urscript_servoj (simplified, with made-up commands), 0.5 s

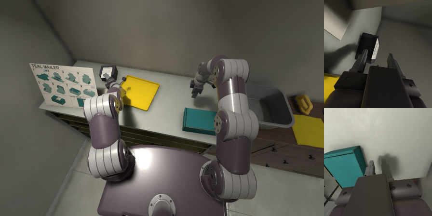R joints -6 55 6 76 4 43 -86, 560 -120 982, 1 5 -100, 100 -1 1, 22. L joints 22 69 56 14 37 -43 66, 638 527 947, 66 72 -20, 14 15 98, 60. Torso joints 816. Base. Head 9 59. Camera 12 12 1677, 51 8 -86, 15 -99 0
right: servoj([-0.1115, 0.9602, 0.1000, 1.3178, 0.0772, 0.7460, -1.5094])
right: rq_move(194)
left: servoj([0.3909, 1.2063, 0.9713, 0.2520, 0.6539, -0.7492, 1.1553])
left: rq_move(93)
set_torso([0.816])
set_base([0.000, 0.000, 0.0000])
set_head([0.1518, 1.0282])

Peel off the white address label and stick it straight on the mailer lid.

right: servoj([-0.1118, 0.9875, 0.0455, 1.3472, 0.0771, 0.7451, -1.5090])
left: servoj([0.4158, 1.3912, 0.7116, 0.2766, 0.6299, -0.6904, 1.1424])
left: rq_move(164)
set_base([0.000, 0.000, 0.0001])
